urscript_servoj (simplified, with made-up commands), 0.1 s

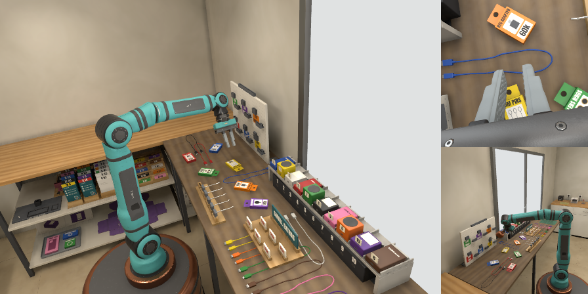R joints -19 -3 104 -29 89 -68, 595 67 987, 1 -50 -86, -100 0 -1, 20. Camera 97 -1264 1759, 28 83 -48, 92 -37 -11
servoj([-0.3258, -0.0573, 1.8095, -0.5036, 1.5600, -1.1913])
rq_move(208)

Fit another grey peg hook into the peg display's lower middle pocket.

servoj([-0.2757, -0.0465, 1.8233, -0.4265, 1.6928, -0.8946])
